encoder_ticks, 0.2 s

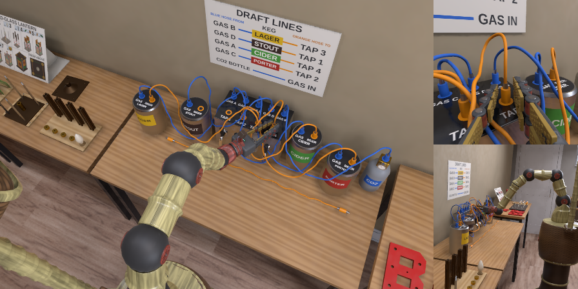R joints -4 23 59 68 -141 61 -19, 831 -95 1008, 87 -49 -9, -49 -87 1, 28. Torso joints 249. Base. Camera -8 -294 2242, 46 26 -85, 41 -91 -6
2002,2312,2718,2823,444,2741,1834,28,249,0,0,2048

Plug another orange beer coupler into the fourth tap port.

1986,2275,2735,2860,456,2759,1842,32,249,0,0,2048
